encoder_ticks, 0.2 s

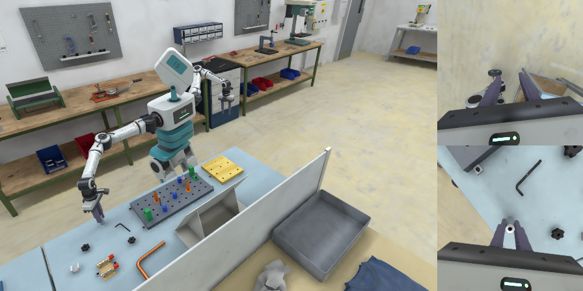R joints 78 103 -97 54 -77 77 -85, 174 -785 47, 1 0 -100, 56 -83 0, 23. L joints 51 132 -52 132 113 -78 106, 202 470 183, 0 0 -100, 98 17 0, 50. Torso joints 356. Base. Camera 1253 -1160 1147, -47 68 -56, 83 56 -2
2940,3219,948,2666,1175,2924,1085,23,2629,3551,1455,3547,3338,1155,3251,50,356,0,0,2048

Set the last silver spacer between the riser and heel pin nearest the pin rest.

2957,3226,955,2682,1154,2938,1110,0,2629,3551,1455,3547,3338,1155,3251,50,356,0,0,2048
